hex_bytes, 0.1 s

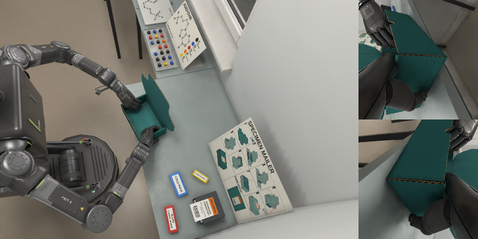R -6 1175 441, 62 73 29, -42 0 91, 19, tips 15 30 124, 21 64 125, 4 64 125, -13 65 122, -28 66 109. L -129 1178 634, 54 81 22, -40 1 92, 5, tips 17 -38 124, 21 -58 125, 4 -57 124, -13 -56 121, -27 -61 109. Base. Camera 1200, 9 90 42, 99 -10 0

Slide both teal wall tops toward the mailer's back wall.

7FE80180B800800800CD68008008008008008008008008008008008008008008007FC80280A800800800FFF800800800800800800800800800800800800800800800800800800
